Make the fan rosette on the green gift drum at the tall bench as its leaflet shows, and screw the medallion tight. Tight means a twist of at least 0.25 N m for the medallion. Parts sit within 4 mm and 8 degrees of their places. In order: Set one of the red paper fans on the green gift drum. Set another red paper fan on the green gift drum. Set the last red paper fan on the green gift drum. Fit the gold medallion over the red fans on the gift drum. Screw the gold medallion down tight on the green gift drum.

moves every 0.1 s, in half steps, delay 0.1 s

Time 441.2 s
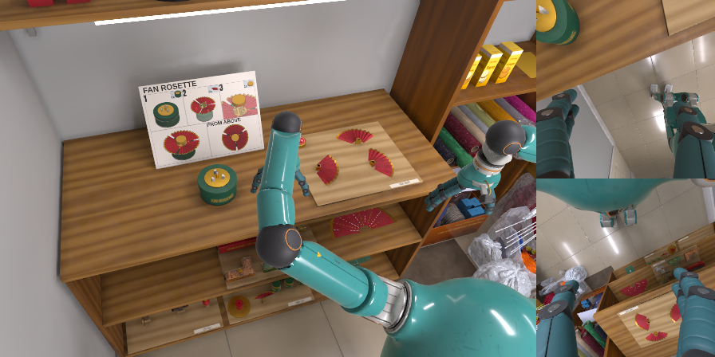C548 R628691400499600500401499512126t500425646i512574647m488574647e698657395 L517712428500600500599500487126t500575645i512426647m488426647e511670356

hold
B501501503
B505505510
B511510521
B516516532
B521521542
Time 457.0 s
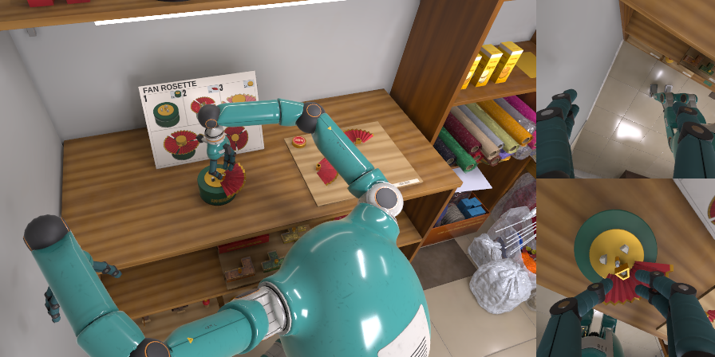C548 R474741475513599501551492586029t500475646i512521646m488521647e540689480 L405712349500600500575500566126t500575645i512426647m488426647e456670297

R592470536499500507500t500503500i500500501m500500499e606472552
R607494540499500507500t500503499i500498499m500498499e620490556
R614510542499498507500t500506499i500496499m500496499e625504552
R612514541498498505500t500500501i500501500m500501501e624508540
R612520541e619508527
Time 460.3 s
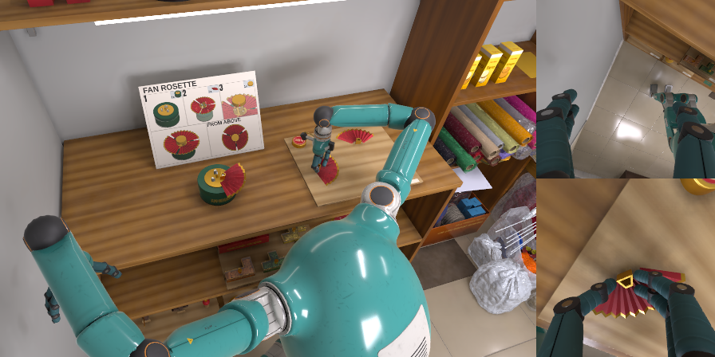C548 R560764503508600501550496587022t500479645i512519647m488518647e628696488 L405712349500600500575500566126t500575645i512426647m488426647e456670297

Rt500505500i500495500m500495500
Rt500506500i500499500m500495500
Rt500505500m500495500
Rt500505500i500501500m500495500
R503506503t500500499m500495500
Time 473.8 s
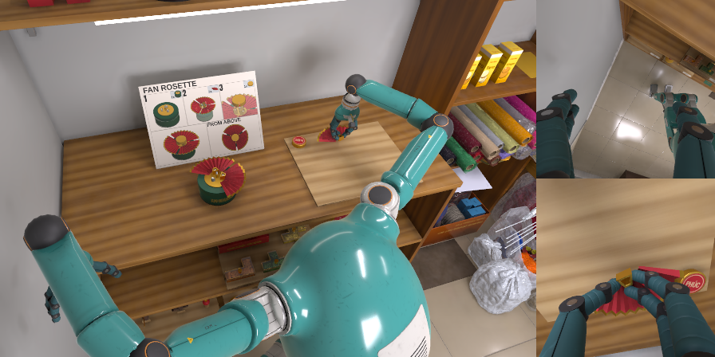C548 R579749530497600505402498483008t500485645i512515647m488505645e639696479 L405712349500600500575500566126t500575645i512426647m488426647e456670297

R389482440495446498500
R387482441496446500500e430492540
R387482441496446500500e423490538
R390480442498446501500
R391484441498446501500
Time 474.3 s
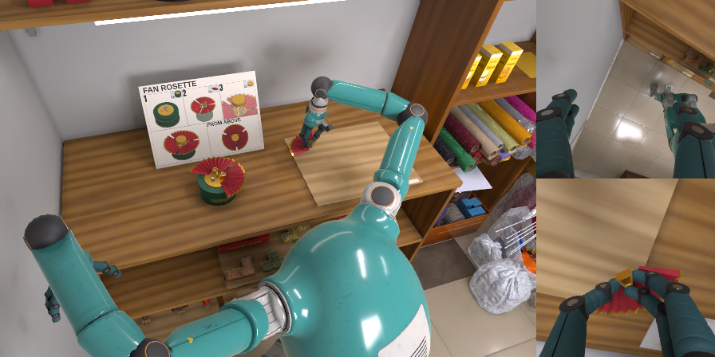C548 R548744514497600501422498437008t500485645i512515647m488505645e622694490 L406712349500600500575500566126t500575645i512426647m488426647e456670297

R390482442496448502500
R387482441496448502500e396494521
R390482442496446502500e392490512
R389484440496446502500e389492504
R389486440497446503500e391496497
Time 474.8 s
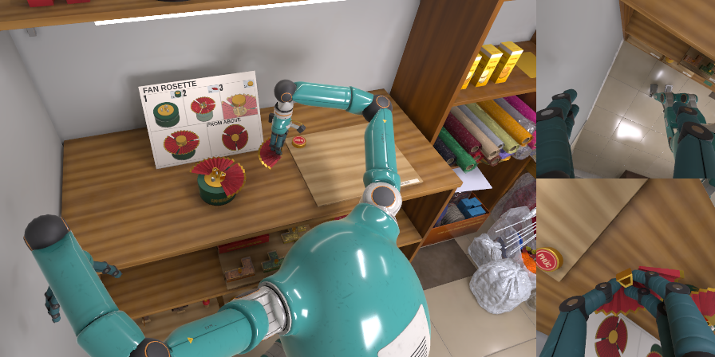C548 R517739499498600496463496407008t500485645i512515647m488505645e595693497 L405712349500600500575500566126t500575645i512426647m488426647e456670297

R389490440498446505500e390498489
R390496442500446504500e388502481
R387500441500446504500t500503499e386504471
R387502441500446504500e385506461
R389506440500448504500t500505499i500494498m500499500e392512453
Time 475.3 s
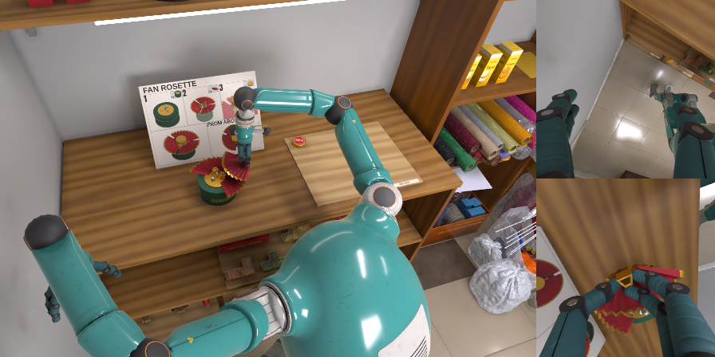C548 R487738483498600493513494401008t500485645i512515647m488505645e564693494 L406712349500600500575500566126t500575645i512426647m488426647e456670297

R392506443500450506500t500506498i500493498m500498499e397508445
R411510452500458506500t500507497i500492497m500497499
R436506466500468506500t500507497i500491497
R467502483500482504500t500508497i500490497m500497499
R489500494t500504498i500492497m500501500
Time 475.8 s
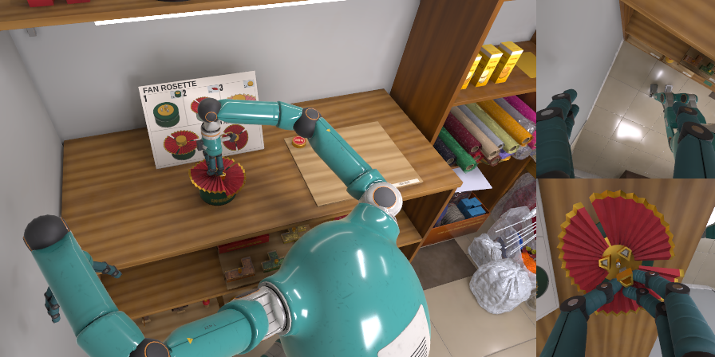C548 R463740471497600492549494413005t500486645i512515647m488502644e539695481 L405712349500600500575500566126t500575645i512426647m488426647e456670297

Rt500501500i500494498m500503501
hold
R501500502
Rt500504499
hold
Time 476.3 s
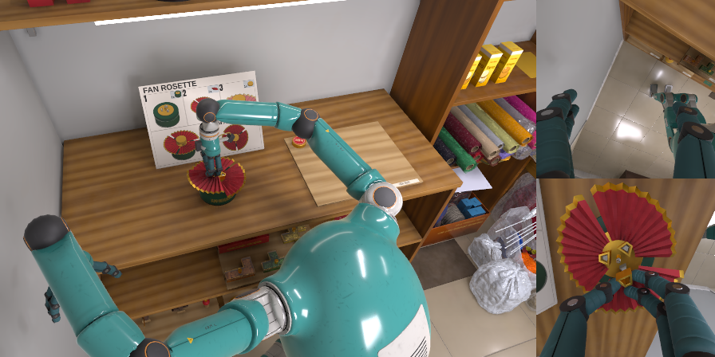C548 R463740471496600492550495413008t500485645i512515647m488505645e538696480 L405712349500600500575500566126t500575645i512426647m488426647e456670297

hold
R499514503494502502500
R498528505490504506500
R500528506
R501520502496502502500
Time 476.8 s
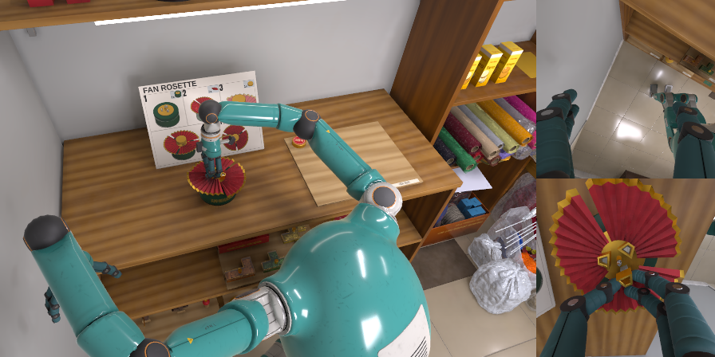C548 R462743472493599488548492413007t500485645i512515647m488505645e539698482 L405712349500600500575500566126t500575645i512426647m488426647e456670297

R500516500
R500516500
R500516500
R500516500
R500510500
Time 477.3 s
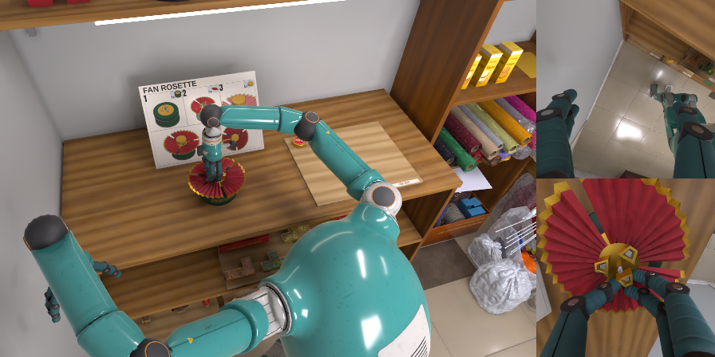C548 R463748472493599487548492413007t500486645i512515647m488505645e540701484 L406712349500600500575500566126t500575645i512426647m488426647e456670297

hold
R500502500i500493498m500499500
Rt500505498i500492498m500498500
R500500500t500506497i500491497m500497499
Rt500507497i500490497m500497499
Rt500505498i500491497m500499499
Rt500502500i500493498m500502501
Rt500501500i500495499m500502501
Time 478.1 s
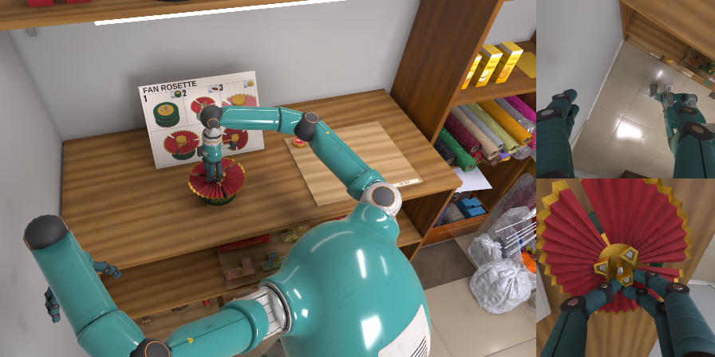C548 R463748472493599487548492413005t500487645i512515647m488502644e540702484 L405712349500600500575500566126t500575645i512426647m488426647e456670297

Ri500498499m500501500
Rt500500499i500501500
R500500500t500498500i500502500m500501500
Rt500497500i500503500m500503500
Rt500496500i500504500m500504500
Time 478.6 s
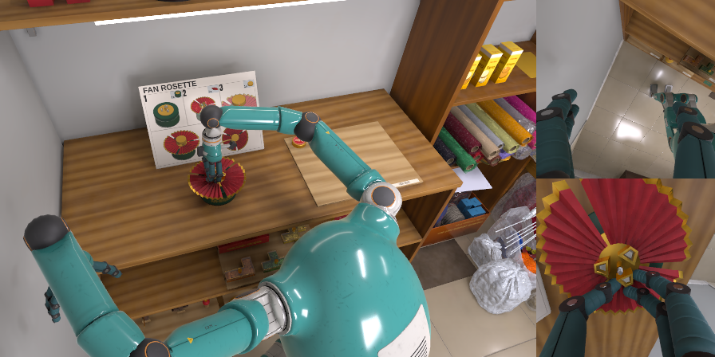C548 R463748472493599487548492413009t500485645i512517648m488504645e540701484 L405712349500600500575500566126t500575645i512426647m488426647e456670297

Rt500492500i500505499m500514501
Rt500491500i500503499m500514501
Rt500491501m500511502
Rt500493501i500499500m500506501
R500496500i500499500
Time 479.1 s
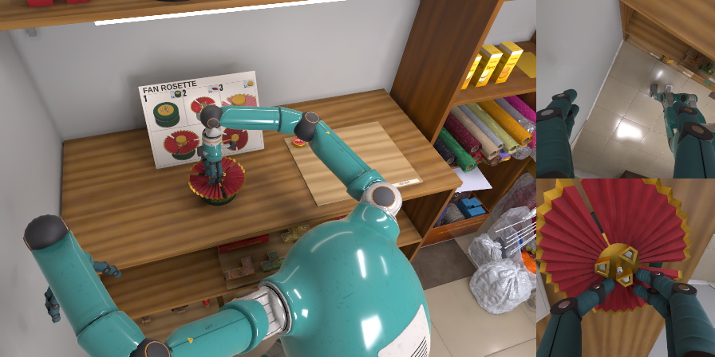C548 R463748472493599487548492413027t500476645i512522647m488518646e540701484 L406712349500600500575500566126t500575645i512426647m488426647e456670297

R500474500e500480496
R505450502
R529444523504502498500t500503500
R557454548508506494500t500506500
R576472570510508494500
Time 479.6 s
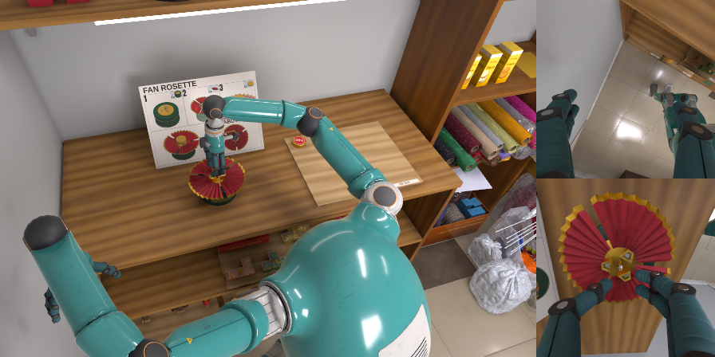C548 R467738475494599489547493412030t500474646i512521647m488520646e542697484 L405712349500600500575500566126t500575645i512426647m488426647e456669296

R587496581510506494500e578490542
R591510584510506494500e583492539
R590512582508508494500
R590516582507508495500
R590526582505508496500
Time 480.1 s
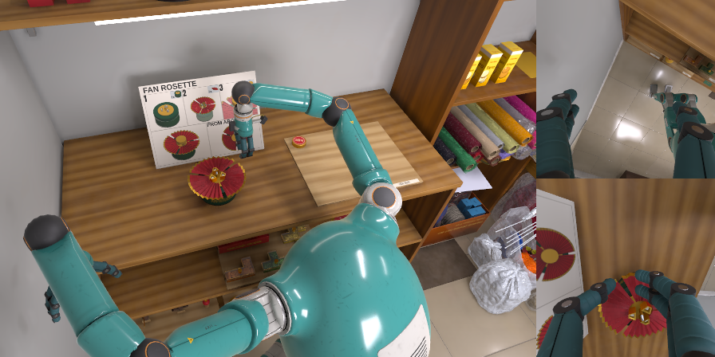C548 R491738496499600498540499408025t500478646i512521647m488520646e562694494 L406712349500600500575500566126t500575645i512426647m488426647e456670297

R588530583502508499500e587512523
R588532583502508499500e580510517
R587534581501506497500e578516511
R587534579500506500500e570514508
R587534581500508500500
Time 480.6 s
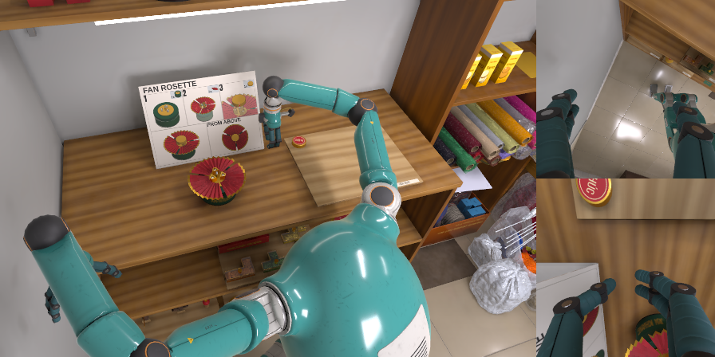C548 R516747518500600500534500406025t500478646i512521647m488520646e585698499 L406712349500600500575500566126t500575645i512426647m488426647e456670297

R587534581500508500500
R585534580500508500500
R584534578500508500500
R570528564502506499500
R549520547502504499500
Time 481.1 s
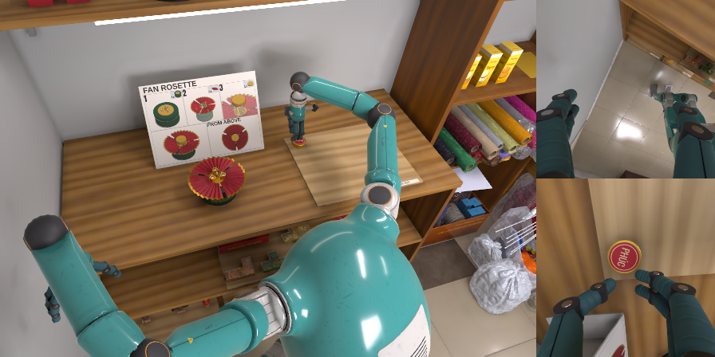C548 R539756538500600499527500404025t500478646i512521647m488520646e601702499 L406712349500600500575500566126t500575645i512426647m488426647e456670297

R525510524
hold
Re499490498
hold
hold
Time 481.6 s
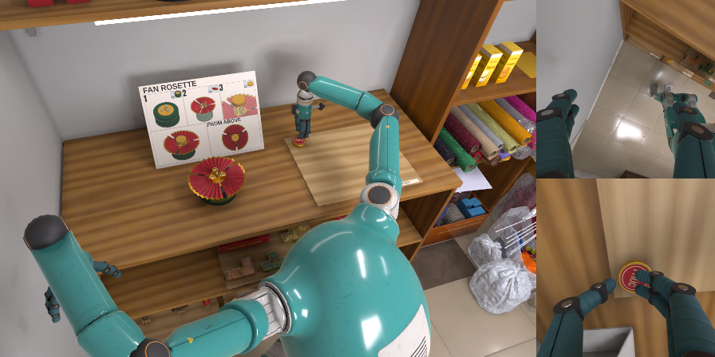C548 R544757543500600500526500403025t500478646i512521647m488520646e604703498 L405712349500600500575500566126t500575645i512426647m488426647e456670297

hold
R500502496t500496500i500504500m500505500
R500504489t500487500i500513500m500513500
R498506486t500480500i500520500m500521500
R498510484t500481500i500519500m500519500
R499518487
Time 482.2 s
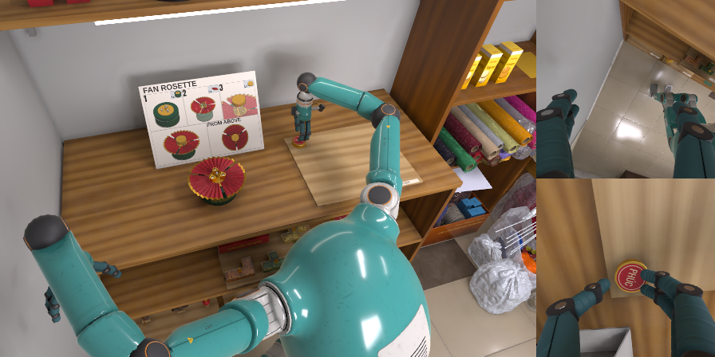C548 R544758541500600500526500403048t500466646i512532647m488532647e605702498 L406712349500600500575500566126t500575645i512426647m488426647e456670297

R501526491
R500526496
R499522498
R499514498
hold
